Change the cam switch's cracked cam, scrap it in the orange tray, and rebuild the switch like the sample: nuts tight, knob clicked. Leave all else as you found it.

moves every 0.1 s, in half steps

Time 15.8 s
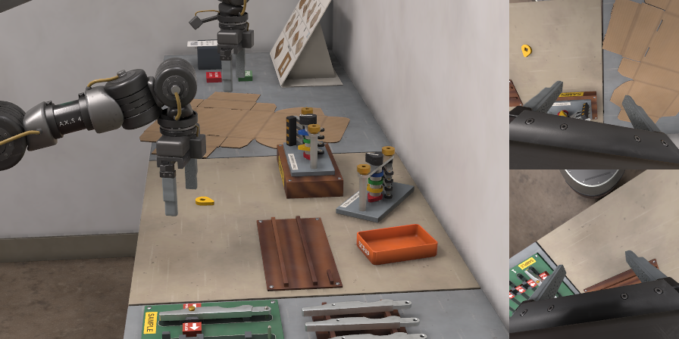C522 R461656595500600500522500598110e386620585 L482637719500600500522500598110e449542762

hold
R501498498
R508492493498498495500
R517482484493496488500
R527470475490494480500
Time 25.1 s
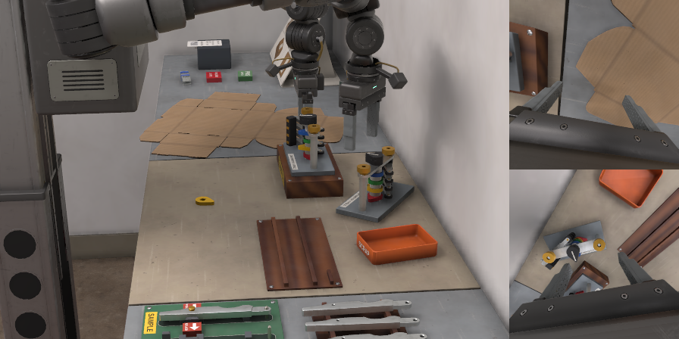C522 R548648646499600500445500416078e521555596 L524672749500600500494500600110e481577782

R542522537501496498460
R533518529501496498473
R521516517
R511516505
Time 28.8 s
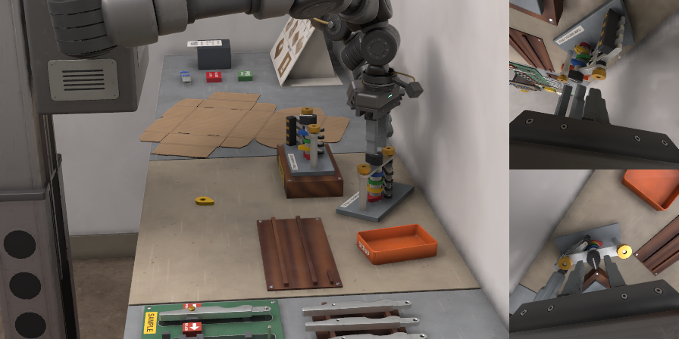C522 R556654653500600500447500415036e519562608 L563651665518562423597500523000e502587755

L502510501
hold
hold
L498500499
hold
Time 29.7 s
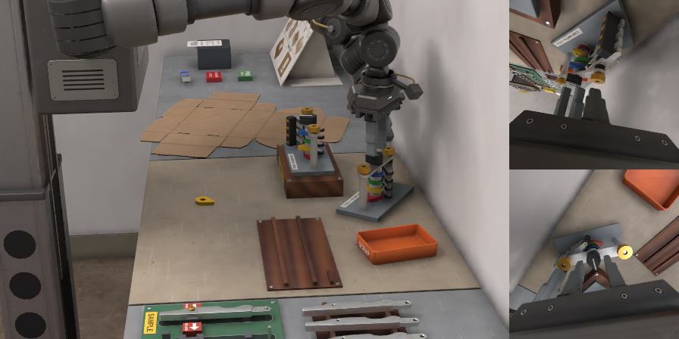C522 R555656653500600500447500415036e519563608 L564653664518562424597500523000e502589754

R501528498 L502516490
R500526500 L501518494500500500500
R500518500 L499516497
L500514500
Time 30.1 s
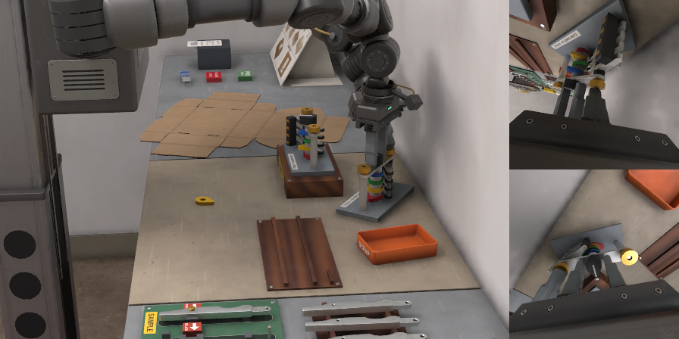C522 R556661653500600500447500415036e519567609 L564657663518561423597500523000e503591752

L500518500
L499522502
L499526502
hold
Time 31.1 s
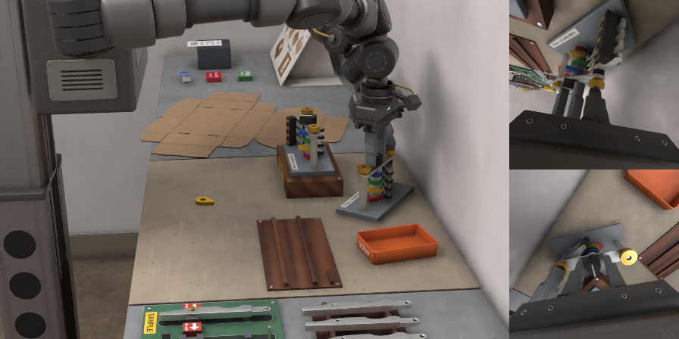C522 R555661653500600500447500415036e519567609 L564657662519559422597499523000e503593752

hold
hold
R504502500500500500464
hold
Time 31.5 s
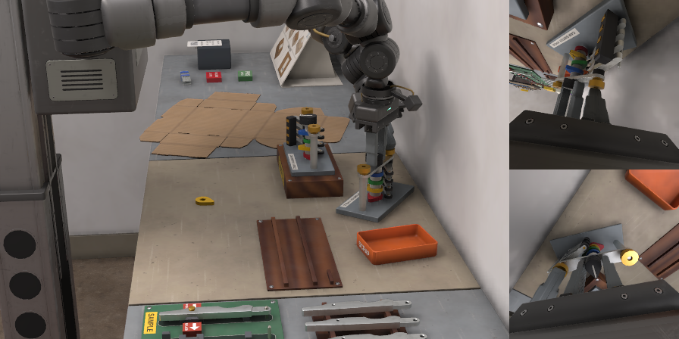C522 R556661653500600500448501415026e519567609 L564657662519559422597499523000e503593752

hold
hold
hold
R503498499 L496530503
R503492499 L496534503
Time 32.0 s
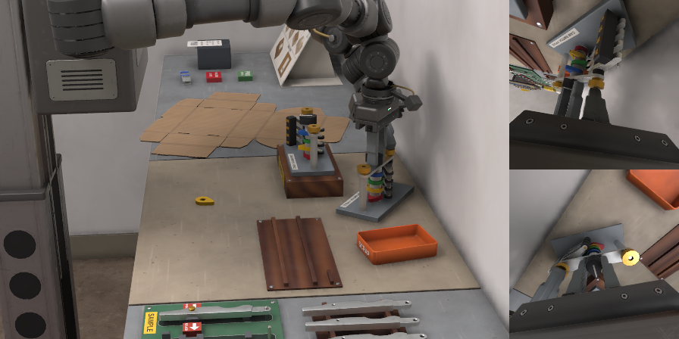C522 R556661653500600500448501415026e519567609 L565657662519559422597499523000e503593752

R503486499 L496538503
R503478499 L496542505
R503470499 L493544506
R503464499
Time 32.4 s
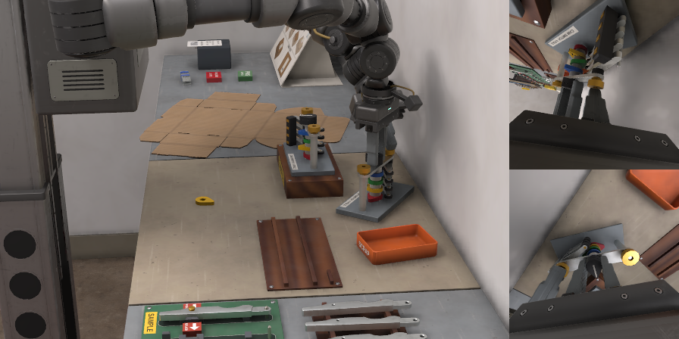C522 R556660653500600501447501415026e519567609 L565657662519558421597499522000e502593752

R503458499
R503480499
R508500502499500502500
hold
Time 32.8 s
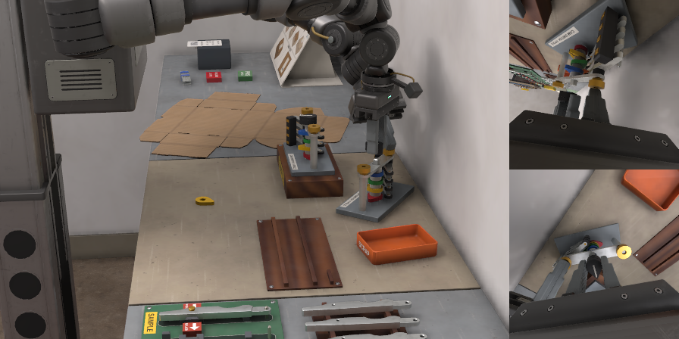C522 R555655653500600500447500415026e519563608 L565657662520558421597498523000e502594751

hold
hold
hold
hold
R508506502
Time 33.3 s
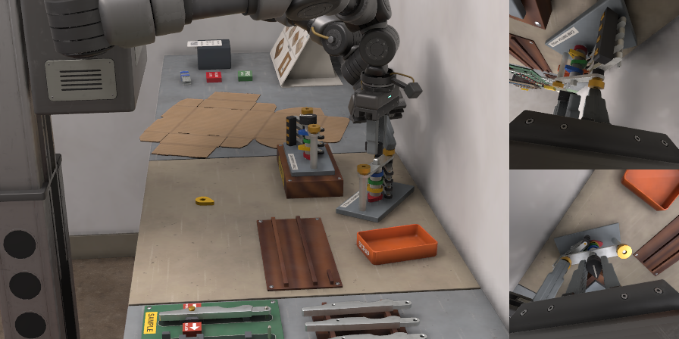C522 R555655653500600500447500415026e519563609 L565657662520558421597498523000e502594752

R508506502
hold
hold
R508500493 L496538505
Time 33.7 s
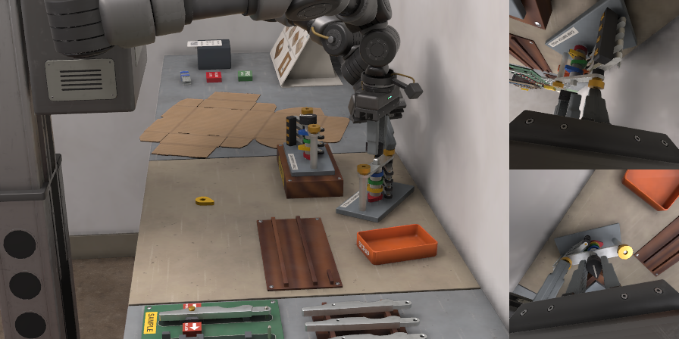C522 R556655653500600500447500415026e519564609 L565657662520558421597498523000e502594752

R509498485 L496528505
R512498470 L496512505
R512500455 L495496502
R513502435 L496482500
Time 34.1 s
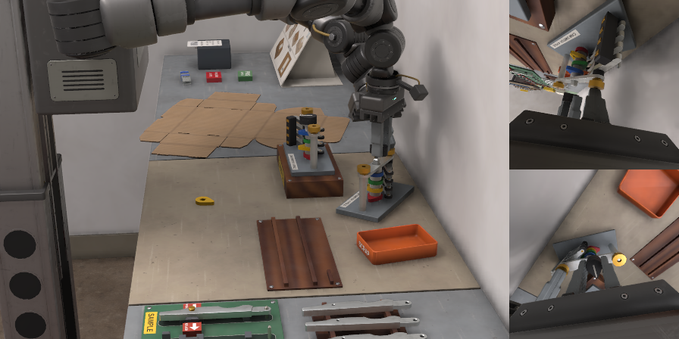C522 R558655647500600500447500415026e520562603 L564656663519560423597500523000e502592752

R512508424 L495470497505504503500
R511528421 L486476498513514501500
R511550425e509522447 L477492498521524503500e527446471
R512572437 L470502499533536505500
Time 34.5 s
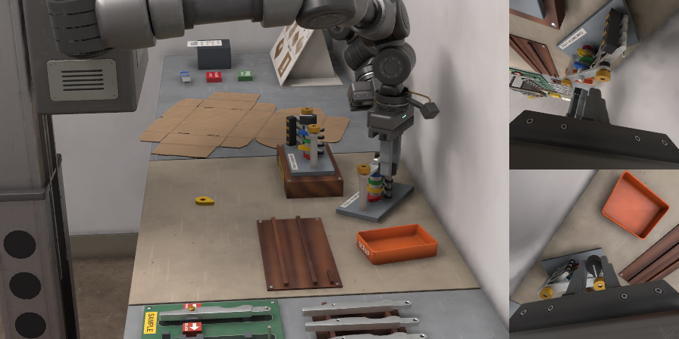C522 R560660631500600500447500415026e523564589 L561652662510567427599499514000e505584750

R511582452 L469506501544548501500
R506584469 L472506502553560496500
R501576483 L481504507560568491500
R499562493 L498502508560570482500
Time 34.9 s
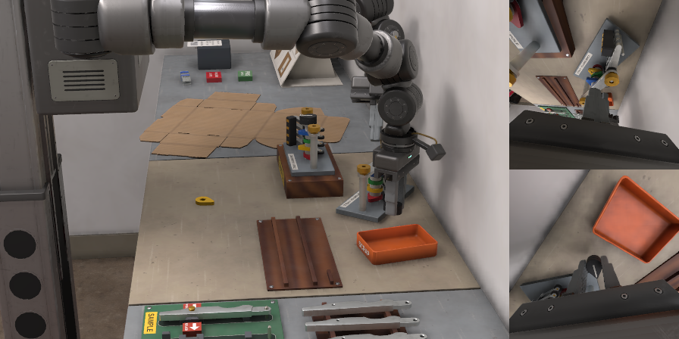C522 R561677623499600500447500415026e523575586 L556653663488589456596499472000e514567727

R499550497 L515500509556568475500
R500532500 L529500509547560476500
R499518502e498524504 L534502507536550475500e496492410
R499508502 L527506504525534481500e500514453
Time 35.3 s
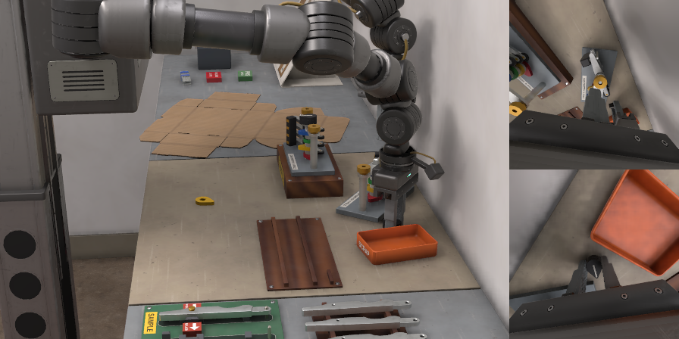C522 R561685623500600500447500415026e523582588 L561653665495600493575499434000e515558702

L518508504515520487500e500518476
L510512502507510494500
L504514500
L503512499
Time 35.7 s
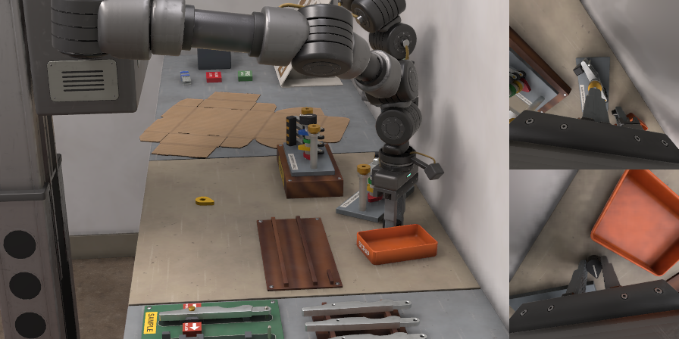C522 R561685623500600500447500415026e523582587 L563655665500600500568500427000e515561698

hold
hold
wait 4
L500502500500500500535
hold
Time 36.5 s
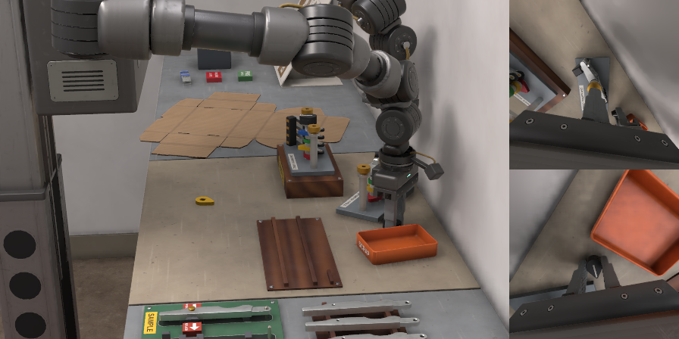C522 R561685623500600500447500415026e523582587 L563656665500600500568500427000e515562698

hold
hold
hold
hold
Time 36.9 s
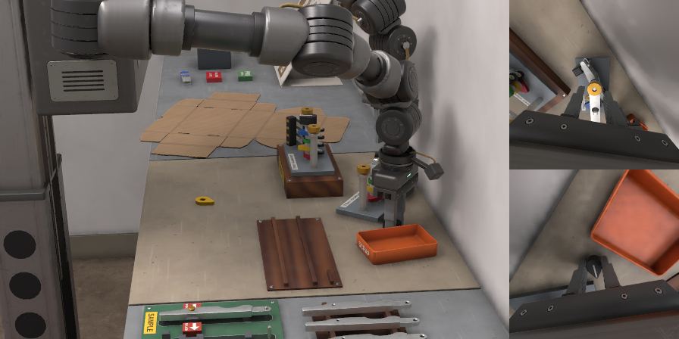C522 R561685623500600500447500415026e523582587 L563656665500600500568500427035e515562698

L501504503
L503514504500498500500
L504522502
L503524499500498500500
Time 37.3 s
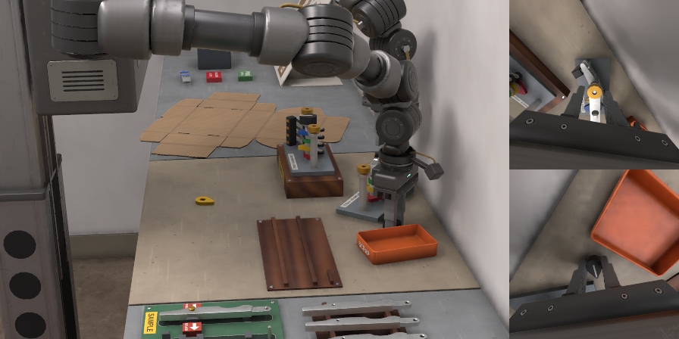C522 R561685623500600500447500415026e523582587 L564659666500600500569500427035e515564697

L503516499
L500510500500498500500e503518504
hold
hold
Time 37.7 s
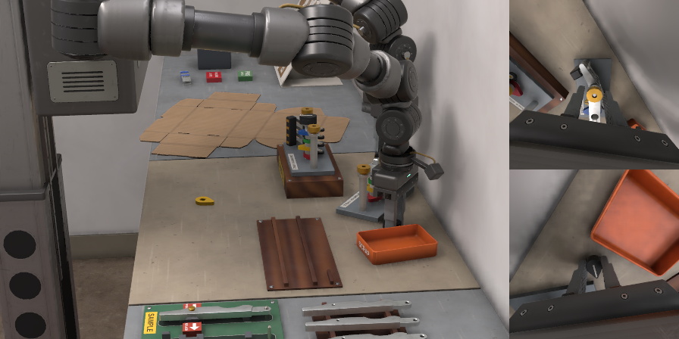C522 R561685623500600500447500415026e523583587 L563661666500600500570500428035e515567697

hold
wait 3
L502500501500500500465
hold
hold
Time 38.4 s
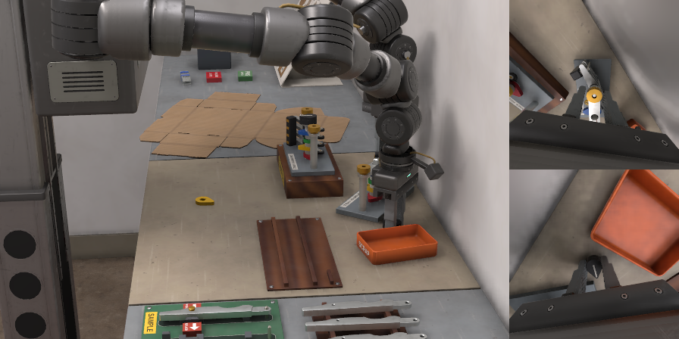C522 R561685623500600500447500415026e523583587 L564661666500600500570500428026e515567697

hold
hold
hold
L500502500500496500500
L500502500500488500500
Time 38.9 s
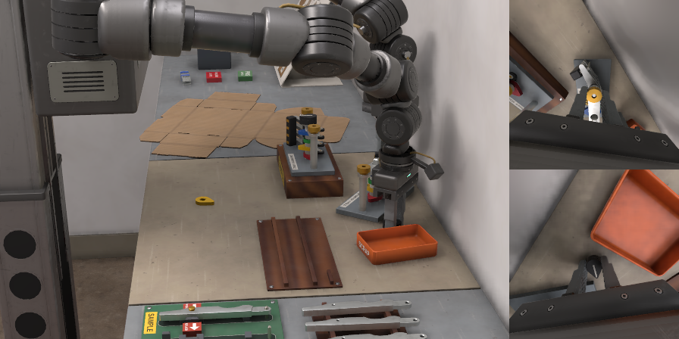C522 R561685623500600500447500415026e523582587 L564661666500600500571500429025e515567697

L500502500500478500500
L500502500500470500500
L500502500500460500500
L500502500500450500500
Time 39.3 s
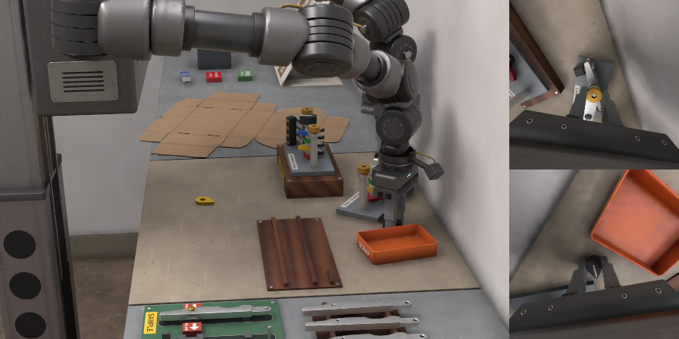C522 R561685623500600500447500415026e523582587 L564661666500600500586500449025e515569698

L500502500500456500500
L500502500500478500500
L500502500500494500500
hold
hold
R500500500
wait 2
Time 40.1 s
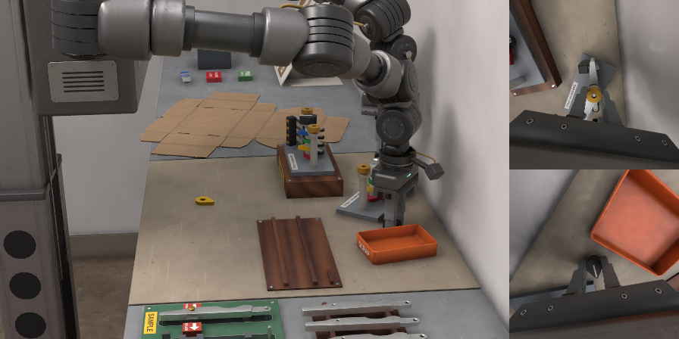C522 R561685623500600500447500415026e523582587 L564661666500600500593500463025e515570698

hold
R500500500500500500510
hold
hold
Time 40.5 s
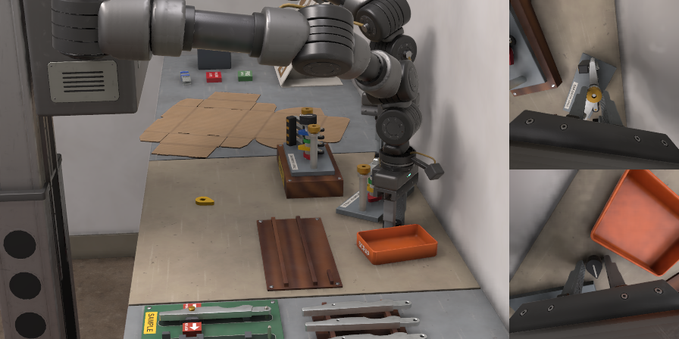C522 R561685623500600500447500415036e523582587 L564661666500600500593500463025e515570698

hold
R500496500 L500502500500490500500
R499488502 L500502500500464500500
R499470502 L500502500500436500500
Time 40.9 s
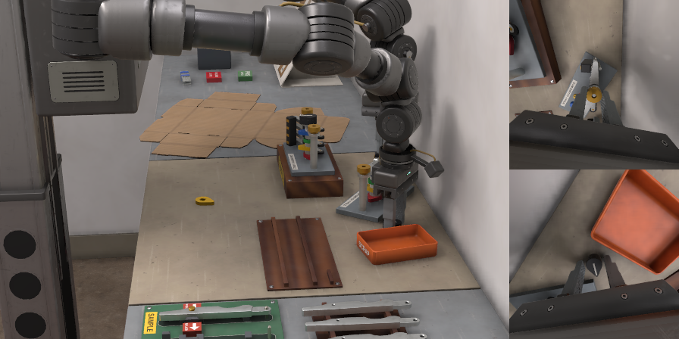C522 R561683623500600500447500415036e523582587 L564661666500600500598500479025e515571698

R500446500500502500500 L500502500500410500500
R496434498500508500500 L500500500500394500500e500512500
R490442498500520500500 L500500500500388500500e501502498
R481458498499536502500 L502500501500390500500e499498497
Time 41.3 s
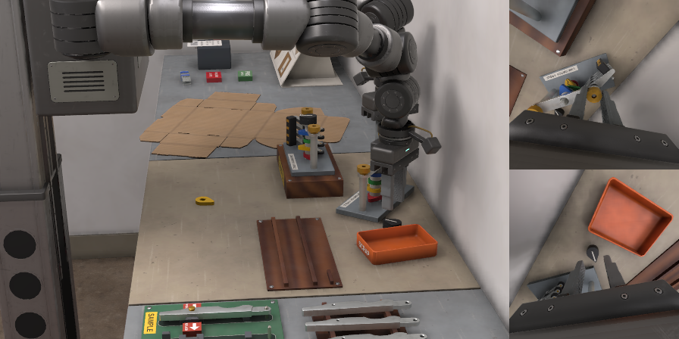C522 R560671623500600500439500421036e524573583 L564661666500600500585500553025e515573698

R471470495499556502500 L502500501500390500500e498502499
R463474494500574500500 L502500501500388500500e501500498
R458474491500588500500e497494459 L502500501500388500500e497500501
R453472491500598500500e498484462 L502500501500388500500
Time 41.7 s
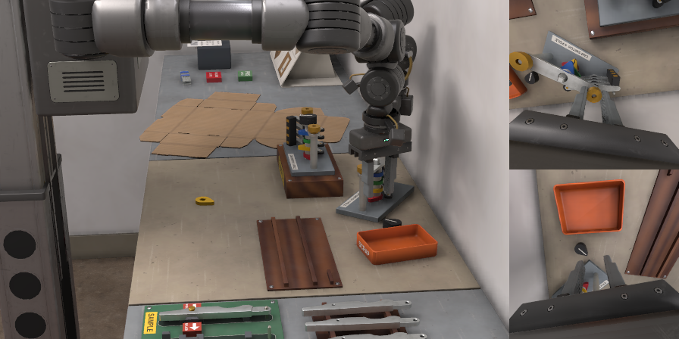C522 R552665622500600500406500467036e524571575 L564661666500600500519500598025e515573698

R451470492500602500500e498474466 L502500501500388500500
R451470492499602502500e498470471 L502500501500396500500
R453470491499600502500e497466479 L502500501500414500500
R455474492499592502500e497470479 L502500501500438500500
